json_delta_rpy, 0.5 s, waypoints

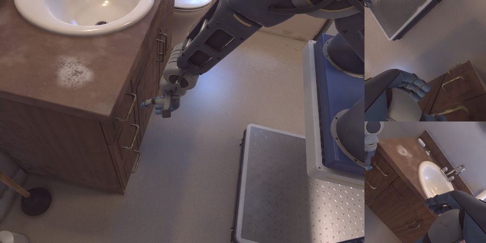R 503 -146 992, 0 0 -100, 100 0 0, 81, tips 13 -10 103, 18 89 104, 3 90 105, -11 90 102. L 715 115 731, 75 7 -66, 59 39 71, 44, tips 12 -11 105, 18 -68 105, 3 -68 105, -10 -68 102. Camera 601 515 1338, 3 -53 -85, -97 -21 9

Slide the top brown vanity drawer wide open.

{"right": {"position": {"x": 0.1, "y": 0.2, "z": 0.2}}, "left": {"position": {"x": 38.0, "y": -38.4, "z": -54.3}, "rotation": {"roll": 16.1, "pitch": -2.9, "yaw": -17.8}, "grip": 0.54, "thumb": {"thumb_x": -0.2, "thumb_y": -0.1, "thumb_z": -0.7}, "index": {"index_x": 0.0, "index_y": -0.4, "index_z": -0.4}, "middle": {"middle_x": 0.0, "middle_y": -0.2, "middle_z": 0.0}, "ring": {"ring_x": 0.0, "ring_y": -0.6, "ring_z": 0.0}}}
